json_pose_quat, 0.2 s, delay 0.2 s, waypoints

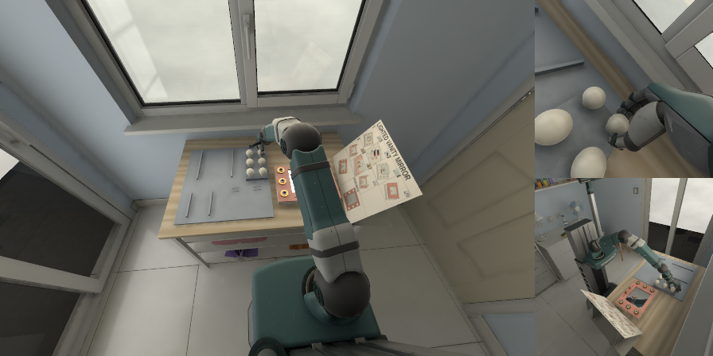R 762 135 818, 0 0 -100, 99 17 0, 35, tips 15 20 124, 23 70 125, 7 70 125. Base. Head -5 52. Camera 15 166 1528, 61 -6 -79, -9 -100 0
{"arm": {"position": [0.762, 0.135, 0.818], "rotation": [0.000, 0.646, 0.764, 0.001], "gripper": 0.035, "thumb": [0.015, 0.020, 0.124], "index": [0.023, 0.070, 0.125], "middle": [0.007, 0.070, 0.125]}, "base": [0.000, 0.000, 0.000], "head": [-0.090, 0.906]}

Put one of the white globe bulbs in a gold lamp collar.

{"arm": {"position": [0.762, 0.134, 0.818], "rotation": [0.001, 0.646, 0.763, 0.000], "gripper": 0.019, "thumb": [0.016, 0.030, 0.122], "index": [0.023, 0.065, 0.124], "middle": [0.007, 0.064, 0.123]}}
